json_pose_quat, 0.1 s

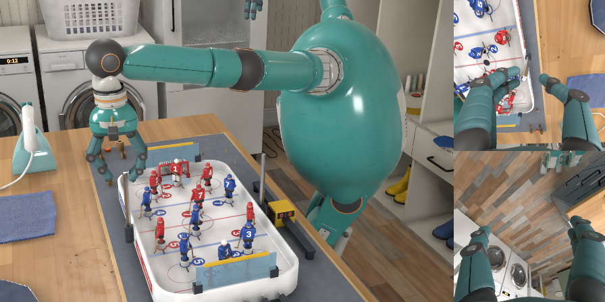R 310 -310 313, 1 0 -100, 0 100 0, 126, tips 0 -75 146, 12 74 147, -12 74 147. L 336 741 195, -4 -2 -100, 92 39 -4, 30, tips 0 24 145, 12 -23 146, -12 -23 147. Base. Camera -131 1643 718, 24 -87 -43, -96 -27 1
{"right": {"position": [0.310, -0.310, 0.313], "rotation": [0.006, 0.000, 1.000, -0.001], "gripper": 0.126, "thumb": [0.000, -0.075, 0.146], "index": [0.012, 0.074, 0.147], "middle": [-0.012, 0.074, 0.147]}, "left": {"position": [0.336, 0.741, 0.195], "rotation": [0.012, -0.554, -0.833, 0.018], "gripper": 0.030, "thumb": [0.000, 0.024, 0.145], "index": [0.012, -0.023, 0.146], "middle": [-0.012, -0.023, 0.147]}, "base": [0.000, 0.000, 0.000]}

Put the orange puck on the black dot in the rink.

{"left": {"position": [0.342, 0.732, 0.220], "rotation": [0.015, -0.539, -0.842, 0.016], "gripper": 0.031, "thumb": [0.000, 0.025, 0.145], "index": [0.012, -0.023, 0.147]}}
